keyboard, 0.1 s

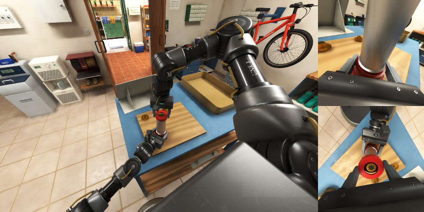R 14 453 407, 0 100 0, -100 0 8, 67. L 18 618 415, 48 25 84, 87 0 -50, 73. Base. Camera 1506, 0 69 73, 100 0 0

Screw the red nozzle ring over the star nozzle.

R> f2 x10 L> x10
